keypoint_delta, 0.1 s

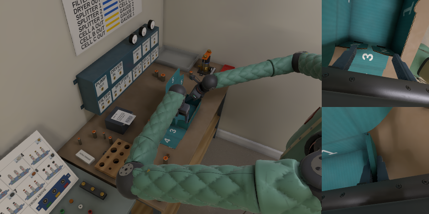R 174 997 1126, -52 82 26, 45 0 89, 9. L 109 955 921, 10 98 16, 89 -1 -46, 81. Camera 1034, 1 69 73, 100 -1 0

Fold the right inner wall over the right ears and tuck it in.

R499509500504502502500503494 L501514500492503500500500496
